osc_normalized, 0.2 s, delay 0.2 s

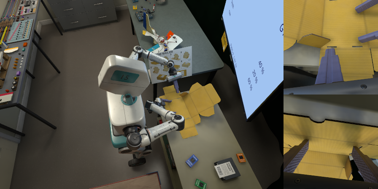R 411 73 20, 80 4 -60, -4 100 1, 104. L 494 194 57, 12 -65 -75, -98 -19 0, 0. Base. Camera 106 -502 1303, 5 51 -86, 98 -20 -7

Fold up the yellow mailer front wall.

[-0.048, -0.044, 0.014, 0.077, 0.103, -0.176, -0.33, -0.038, -0.161, 0.008, 0.013, 0.002, -0.039, 0.99, 0.000, 0.000, 0.000]
